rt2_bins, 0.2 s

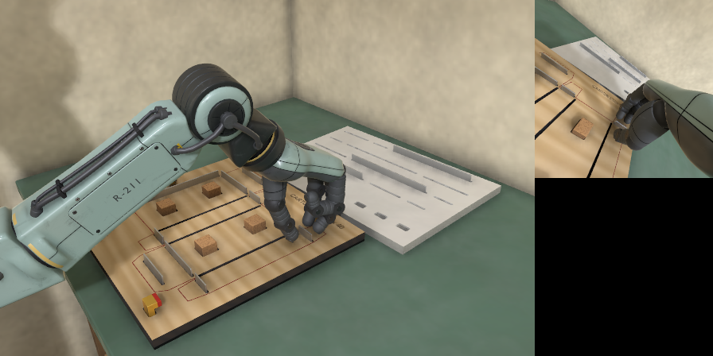R 560 -140 38, 5 -1 -100, 98 -19 5, 20, tips 19 34 148, 31 73 150, 8 74 150, -13 49 76. Base. Camera 110 -535 447, 61 63 -48, 70 -72 -5

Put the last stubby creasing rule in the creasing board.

0 138 127 143 128 128 128 212 128 130 128 128 128 128 128 127 128 128 128 128 128 128 128
